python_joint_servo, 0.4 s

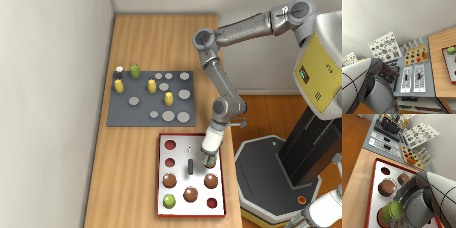R joints 59 31 -82 117 29 -65 59, 514 83 96, 0 0 -100, 68 74 0, 36, tips 14 23 134, 26 75 136, 6 76 135, -11 47 60. L joints 66 131 -65 133 -91 52 -133, 384 449 362, 0 0 -100, -95 -30 0, 104, tips 9 10 133, 25 -112 135, 6 -113 135, -11 -113 131. Torso joints 792. Base. Camera 809 595 1268, -13 -54 -83, -97 24 0
right.servo_j([1.026, 0.533, -1.426, 2.051, 0.509, -1.133, 1.028])
right.gripper.move(0.036)
right.move_thumb(0.014, 0.023, 0.134)
right.move_index(0.026, 0.075, 0.136)
right.move_middle(0.006, 0.076, 0.135)
right.move_ring(-0.011, 0.047, 0.060)
left.servo_j([1.156, 2.291, -1.137, 2.319, -1.594, 0.900, -2.317])
left.gripper.move(0.104)
left.move_thumb(0.009, 0.010, 0.133)
left.move_index(0.025, -0.112, 0.135)
left.move_middle(0.006, -0.113, 0.135)
left.move_ring(-0.011, -0.113, 0.131)
torso.move(0.792)
base.move(0.000, 0.000, 0.000)

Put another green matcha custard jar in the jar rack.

right.servo_j([0.987, 0.519, -1.444, 2.008, 0.465, -1.099, 1.016])
right.gripper.move(0.021)
right.move_thumb(0.015, 0.045, 0.129)
right.move_index(0.025, 0.063, 0.133)
right.move_middle(0.007, 0.065, 0.132)
